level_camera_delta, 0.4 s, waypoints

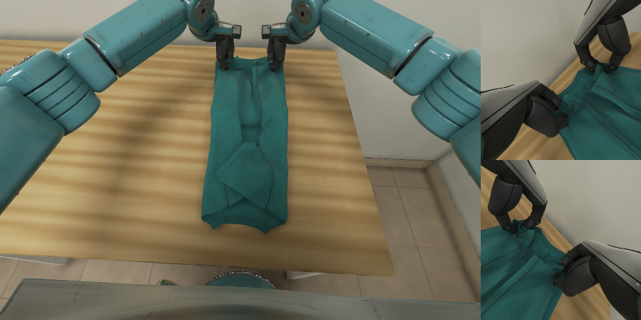R 92 394 526, -8 99 -7, -13 6 99, 2, tips 17 44 118, 20 60 122, 4 63 122. L -39 394 533, 7 100 -7, -24 -6 -97, 4, tips 17 -42 118, 20 -59 122, 4 -63 122. Base. Camera 1267, 0 86 51, 100 0 0

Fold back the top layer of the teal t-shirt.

R500503496503500500498t499499502i500497501m500497501 L499503496502500500496t500499502i500504501m500504501 B500500500
